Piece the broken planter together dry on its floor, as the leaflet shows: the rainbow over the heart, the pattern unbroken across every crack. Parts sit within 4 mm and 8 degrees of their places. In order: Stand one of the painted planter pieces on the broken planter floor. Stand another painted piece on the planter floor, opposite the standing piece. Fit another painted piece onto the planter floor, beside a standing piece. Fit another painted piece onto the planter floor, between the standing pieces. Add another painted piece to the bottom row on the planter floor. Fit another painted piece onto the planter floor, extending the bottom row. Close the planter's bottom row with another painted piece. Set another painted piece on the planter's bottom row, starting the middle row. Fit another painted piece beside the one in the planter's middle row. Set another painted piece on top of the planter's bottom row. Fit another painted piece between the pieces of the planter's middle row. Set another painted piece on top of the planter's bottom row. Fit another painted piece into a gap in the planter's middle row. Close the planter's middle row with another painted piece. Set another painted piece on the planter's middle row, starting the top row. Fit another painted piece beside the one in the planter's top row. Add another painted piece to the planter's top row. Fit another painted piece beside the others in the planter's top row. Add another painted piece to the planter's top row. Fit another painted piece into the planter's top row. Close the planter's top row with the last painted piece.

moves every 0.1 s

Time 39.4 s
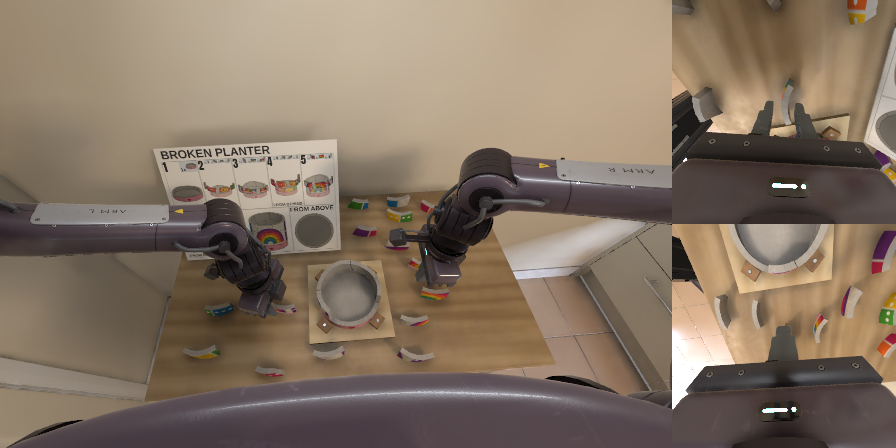C557 R549646313495600500498499600000e617552289 L468665305510599498523500597030e399562287

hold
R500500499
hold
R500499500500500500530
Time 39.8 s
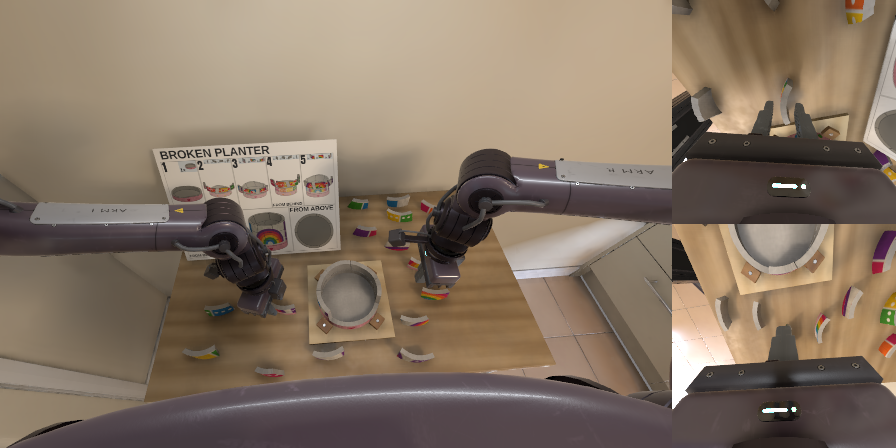C557 R549647313494600500498500600000e617552288 L468665305510599498524500597030e399562287

R506503510500502501500 L500503499
R515509524500505502500 L501508499
R523523537500507503500 L502513498
R527537545501509504500 L503516498500500500470
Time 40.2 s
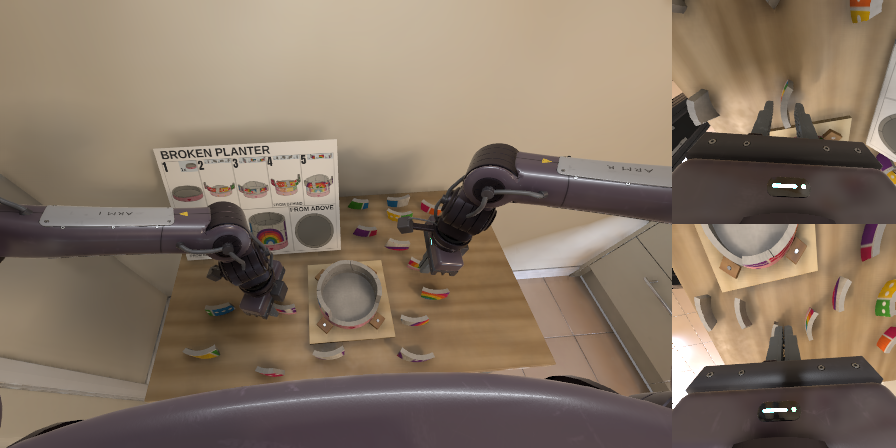C557 R555652324492600500504500600009e618554287 L469669305510599498524500597030e400564288

R522537534501507503500 L502516499
R511528517 L501512499
R503515505501501500500 L500506498
R500504499501501500500
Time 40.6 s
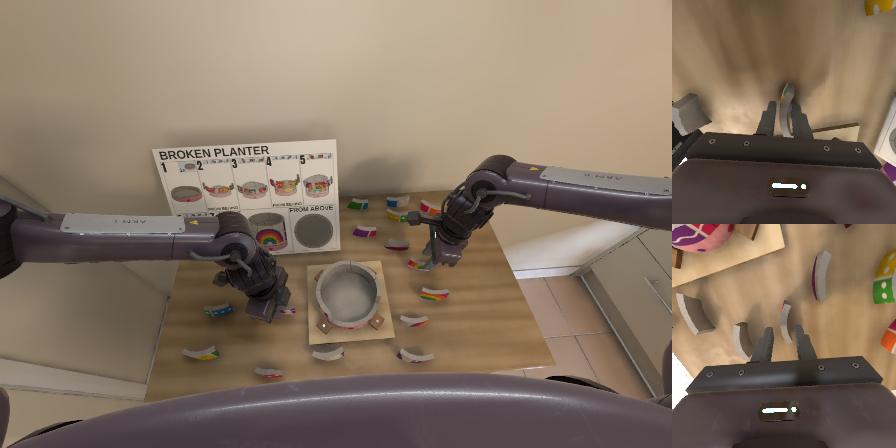C557 R561665333489599501511500599030e616559288 L469674304510600498523500597015e401567288

L499499498
hold
hold
hold
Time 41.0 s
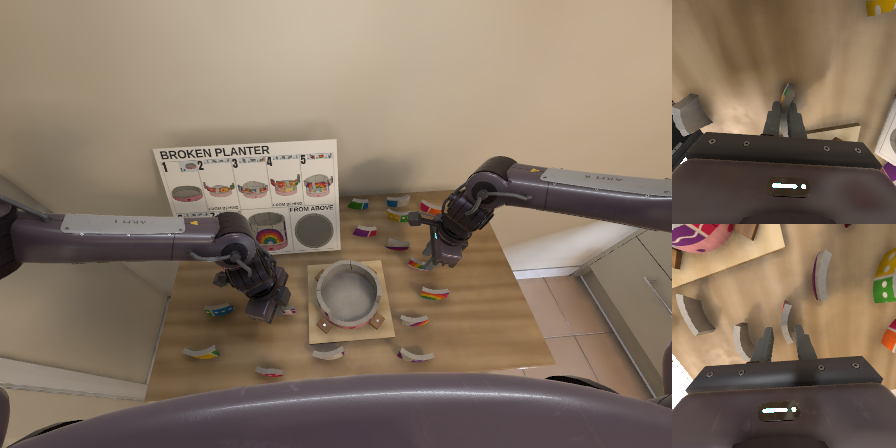C557 R561665333489599502511500599030e616559288 L470674304510600498524500597010e401567288

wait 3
L500499499
hold
hold
L500482499
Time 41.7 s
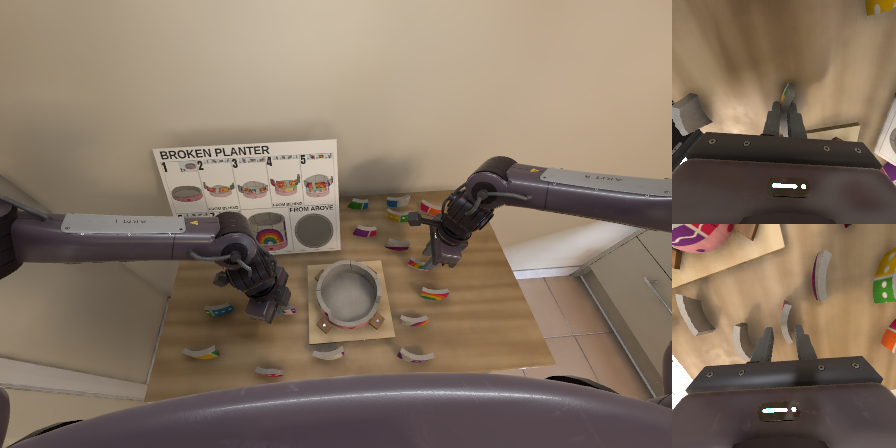C557 R561665333489599502511500599030e616559288 L470674304510600498524500597010e401567288

L502463498500499500500
L510445492500494501500e499474504
Re497497504 L522436485500488501500e509472510
L538444476500481502500e528480521
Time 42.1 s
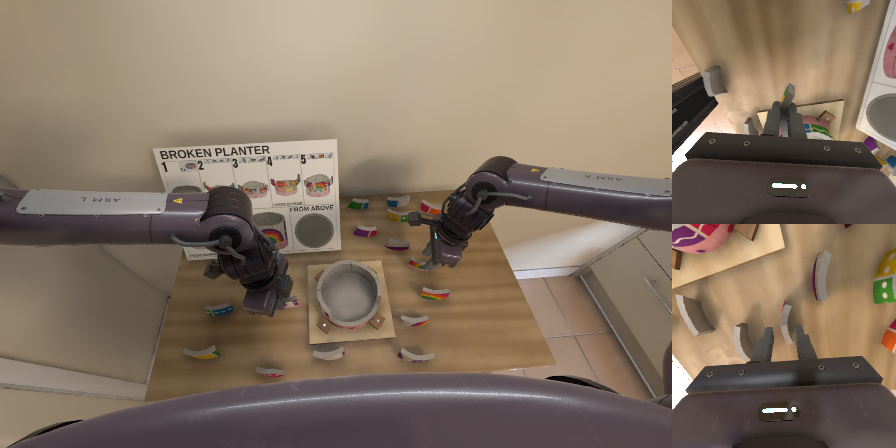C557 R561665333489599502511500599030e617558289 L475652302509600499514499599010e401557289

L551461468499474503500e550487532
Re499502501 L559479465499470503500e571482536
L562492467499468503500e587473530
L564499482499467503500e584488519
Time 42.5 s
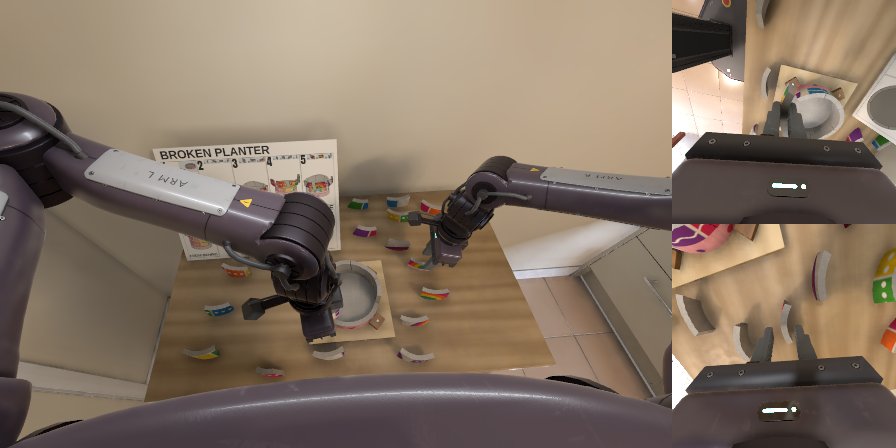C557 R561665333489599502511500599030e616558289 L496641289505600502477500597010e430548304

L564502500499468502500
L554513517498471501500
L540528528499476501500
L522541522499485500500
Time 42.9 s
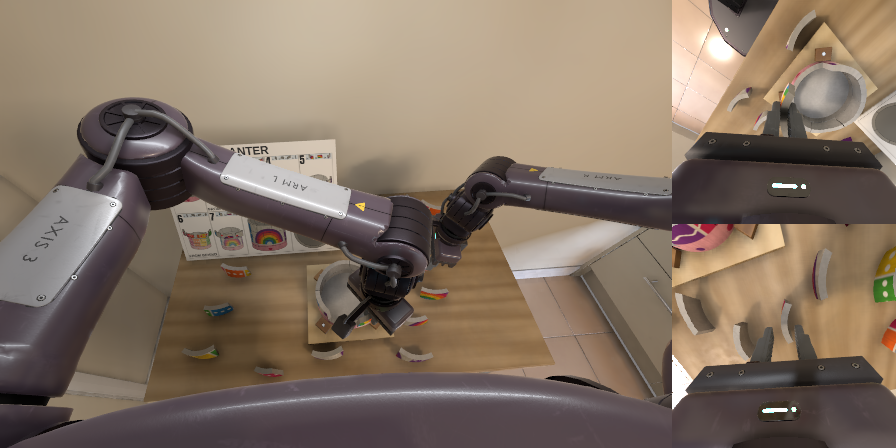C557 R560665334489599502511500599030e615558289 L521646293500600500436500577010e455554305

L509547510500493500500
L501537503e507517497
L499521500501500499500
L498508499
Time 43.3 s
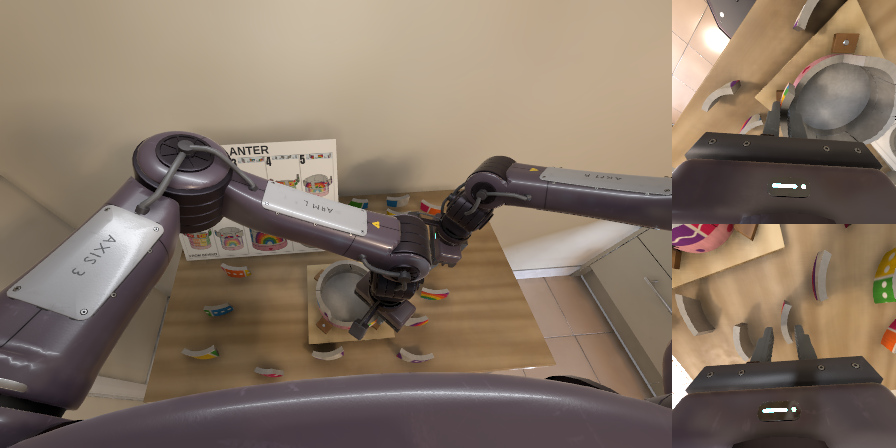C557 R560665333489599502511500599030e616558288 L526662297499600500429500570010e460562304

hold
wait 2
R499499499
hold
hold
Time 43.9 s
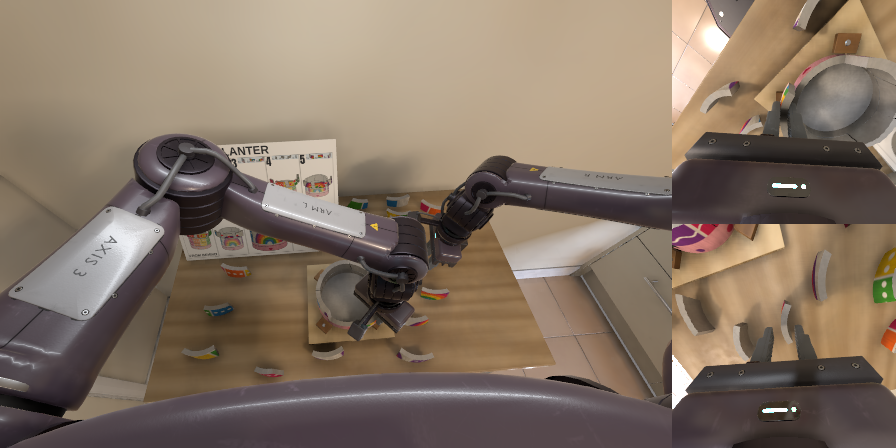C557 R560665333489599502511500599030e616558289 L526664297500600500429500570010e460563304

L498499501
L496499502
L494500503
L494501503
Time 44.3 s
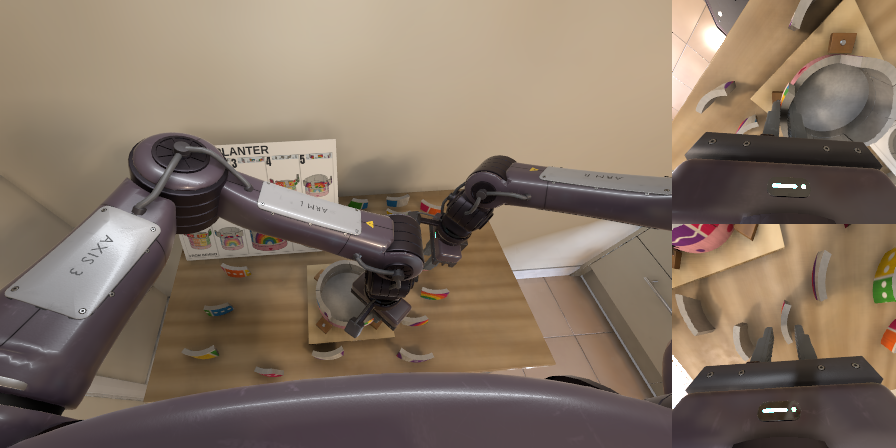C557 R560664333489599502511500599030e616558289 L524664298500600500429500570010e458562304

L494501504
R499501499 L495501503
R498506499 L496501501
R497511499 L498502499
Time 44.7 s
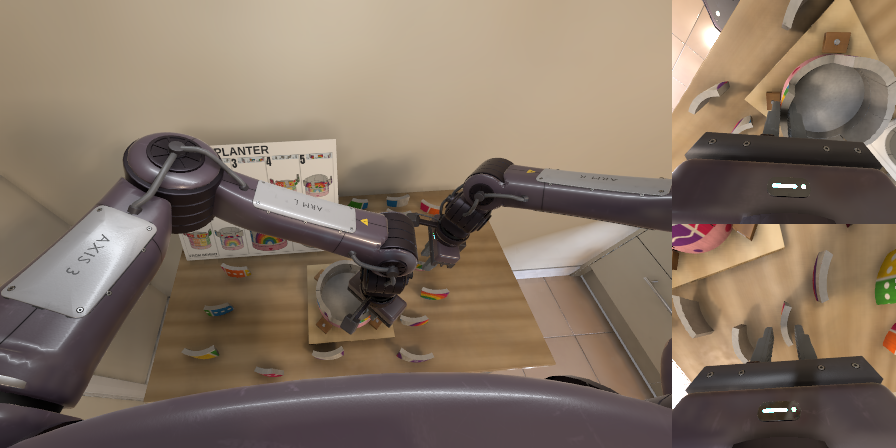C557 R560667334489599502511500599030e615559289 L523665300500600500429500570010e457563304

R497515500 L499502499
R498516500500500500470 L499501499500500500520
R498513499
R498509498
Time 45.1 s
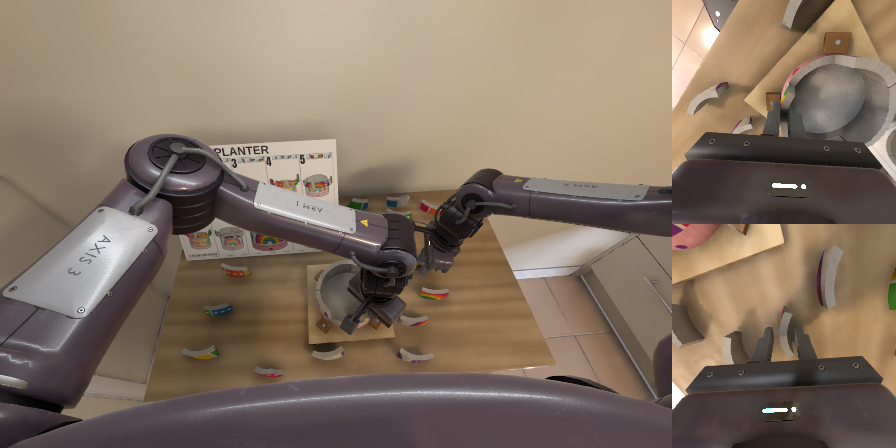C557 R559673334489599501511500599029e613562291 L523665300500600500429500570015e457563304

hold
hold
hold
hold
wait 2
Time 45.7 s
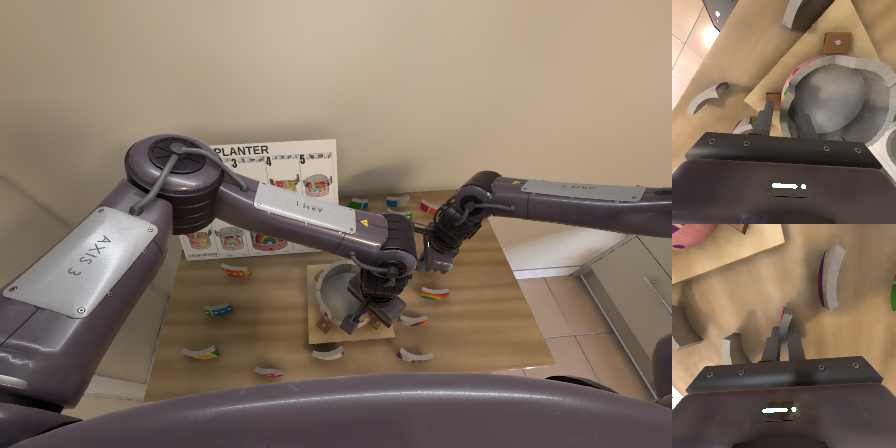C557 R559674334488599502511500599010e613562291 L523665300500600500429500570030e457563304

R499483499 L499490499
R498466497e506484496 L497480499
R492453489e508479494 L489472499500501500500
R483449477499501499500 L477470500499504501500
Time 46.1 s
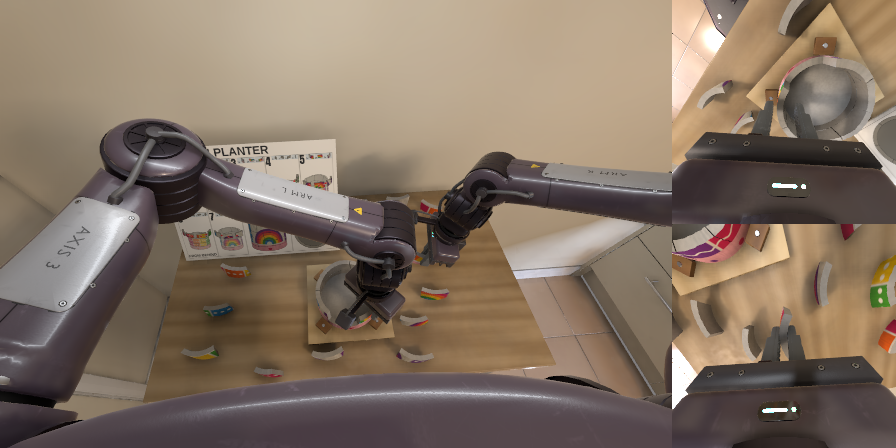C557 R556658330488599502512499599010e615556288 L519656300500600500430500571030e453558305

R473463461499501497500 L458478501499507502500
R464482449499501497500 L442489502498509502500e453483500
R458494442499502497500 L432497502498511502500e445484495
R456498441499502496500 L427499503498512503500e444487489
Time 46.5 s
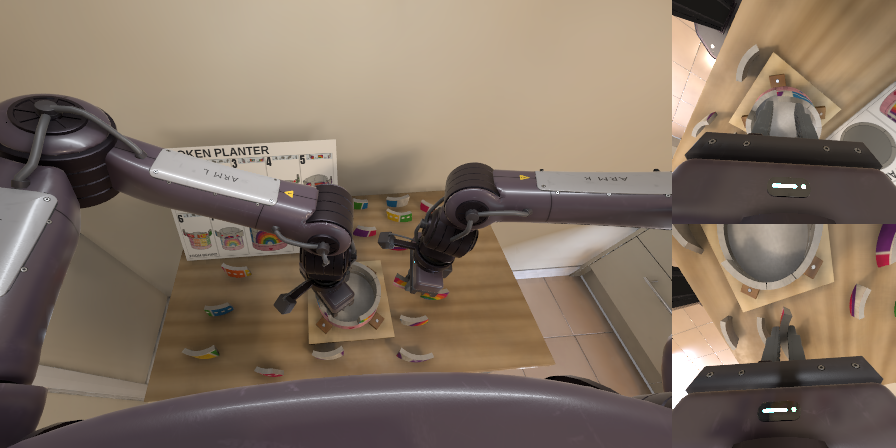C557 R541651308493600501514500599010e614555291 L494652301496600498441500581030e433552305

R455500443499502496500 L427500503498512503500e444487484
R452500449499502497500e446507540 L427500502498512503500e447487478
R447499467499502498500e432499541 L430499502498512504500e452487477
R444500484499501498500e426496534 L432500502498511504500e454490473
